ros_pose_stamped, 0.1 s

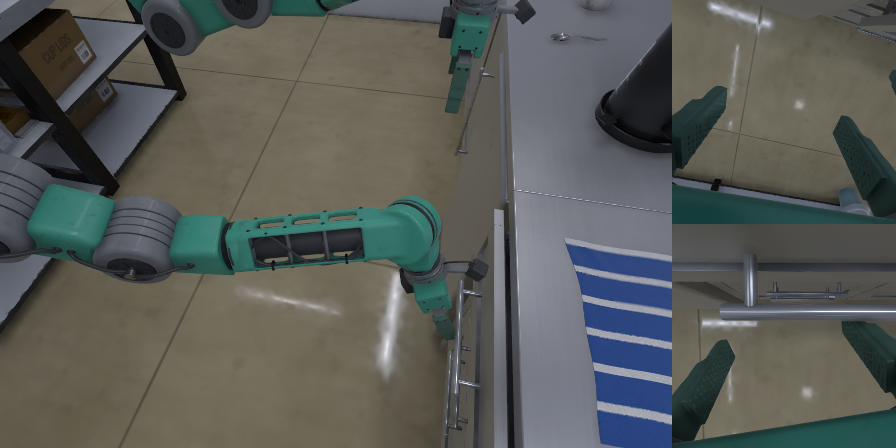R 644 -99 14, 39 0 -92, 22 -97 10, 104. L 596 217 259, 0 0 -100, 0 -100 0, 104. Base. Camera 531 -410 685, -15 55 -82, 98 22 -3
right_pose: {position: {x: 0.6436, y: -0.0986, z: 0.0138}, orientation: {x: 0.972, y: 0.120, z: 0.200, w: 0.026}}
right_gripper: {position: 0.1040}
left_pose: {position: {x: 0.5961, y: 0.2170, z: 0.2588}, orientation: {x: -1.000, y: 0.000, z: -0.001, w: 0.000}}
left_gripper: {position: 0.1040}
base: {forward: 0.0000, left: 0.0000, turn_left: 0.000}

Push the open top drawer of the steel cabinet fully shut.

right_pose: {position: {x: 0.6786, y: -0.0988, z: 0.0167}, orientation: {x: 0.971, y: 0.123, z: 0.205, w: 0.029}}
left_pose: {position: {x: 0.5967, y: 0.2171, z: 0.2591}, orientation: {x: -1.000, y: 0.000, z: 0.000, w: 0.000}}
